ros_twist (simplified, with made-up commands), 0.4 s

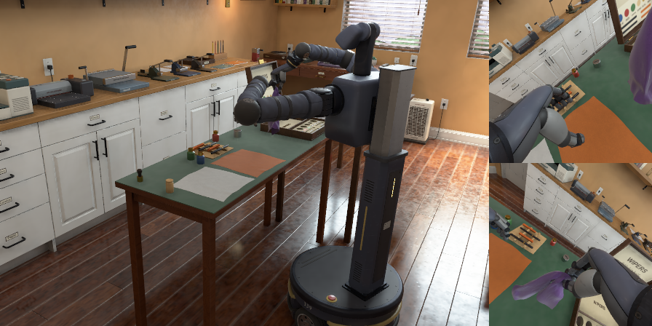R 480 64 1068, -3 8 -100, 93 37 0, 0, tips 15 37 125, 24 49 125, 5 48 126, -10 43 56, -22 42 51. L 416 286 964, 2 -17 -99, -100 -9 0, 69, tips 15 -5 125, 21 -88 125, 4 -89 125, -13 -89 122, -27 -88 110. Base. Camera -1050 1497 1510, 72 -59 -37, -62 -78 3

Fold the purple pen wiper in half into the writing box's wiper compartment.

right_twist: {linear: {x: 0.000, y: 0.000, z: 0.000}, angular: {x: 0.00, y: 0.00, z: 0.00}}
right_gripper: {position: 0.000}
right_thumb: {thumb_x: 0.000, thumb_y: 0.000, thumb_z: 0.000}
right_index: {index_x: 0.000, index_y: 0.000, index_z: 0.000}
right_middle: {middle_x: 0.000, middle_y: 0.000, middle_z: 0.000}
right_ring: {ring_x: 0.000, ring_y: 0.000, ring_z: 0.000}
right_little: {little_x: 0.000, little_y: 0.000, little_z: 0.000}
left_twist: {linear: {x: 0.000, y: 0.000, z: 0.000}, angular: {x: 0.00, y: 0.00, z: 0.00}}
left_gripper: {position: 0.069}
left_thumb: {thumb_x: 0.000, thumb_y: 0.000, thumb_z: 0.000}
left_index: {index_x: 0.000, index_y: 0.000, index_z: 0.000}
left_middle: {middle_x: 0.000, middle_y: 0.000, middle_z: 0.000}
left_ring: {ring_x: 0.000, ring_y: 0.000, ring_z: 0.000}
left_little: {little_x: 0.000, little_y: 0.000, little_z: 0.000}
cmd_vel: {linear: {x: 0.000, y: 0.000}, angular: {z: 0.000}}
